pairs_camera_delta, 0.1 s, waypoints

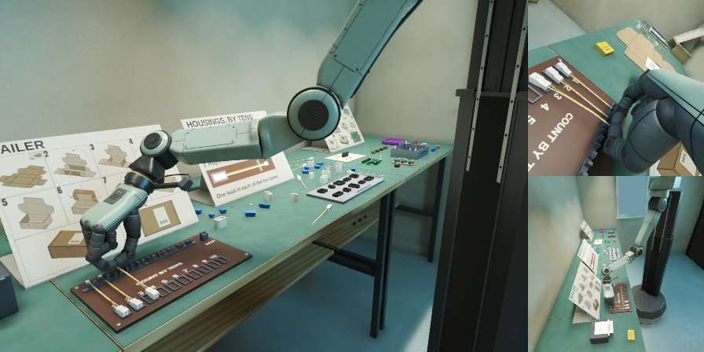R -302 183 686, -8 98 17, -58 9 -81, 0, tips 25 50 128, 27 63 130, 8 54 76, -14 51 68. Base. Camera 1157, -2 -96 -26

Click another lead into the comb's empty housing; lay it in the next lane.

position x=+3 y=+4 z=-2 rotation rx=-0.1 ry=-0.8 rz=-0.1 thumb thumb_x=+0 thumb_y=+10 thumb_z=-6 index index_x=+0 index_y=-9 index_z=-5 middle middle_x=+0 middle_y=-1 middle_z=+1 ring ring_x=+0 ring_y=-1 ring_z=+1 | base forward=+0 left=+0 turn_left=+0.0
